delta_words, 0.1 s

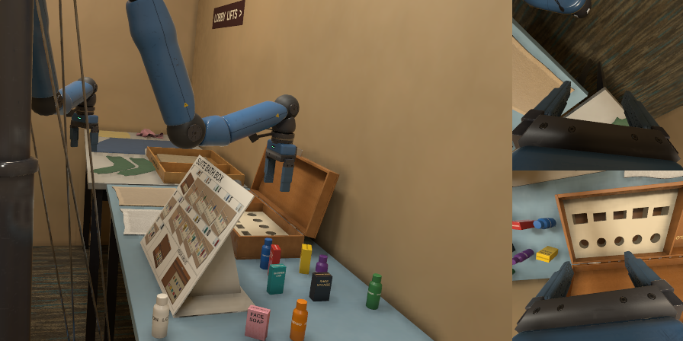R 98 324 1422, 0 100 0, -42 0 91, 94. L -616 362 1850, 0 100 0, -86 0 51, 94. Base. Camera 1344, 2 20 98, 99 -11 0

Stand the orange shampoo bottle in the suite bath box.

R right 16 down 1 near 42 cw 4 L right 0
